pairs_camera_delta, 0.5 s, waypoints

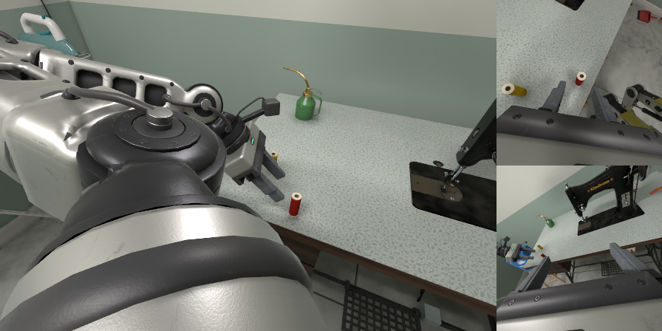R 358 163 89, 15 -31 94, 93 35 -3, 110. L 57 36 472, 64 63 44, -14 65 -74, 50. Camera 420, 0 -76 -66

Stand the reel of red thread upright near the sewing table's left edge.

R: position x=+0 y=+0 z=+0 | L: position x=+46 y=+46 z=+28 rotation rx=-0.3 ry=+1.4 rz=+1.7
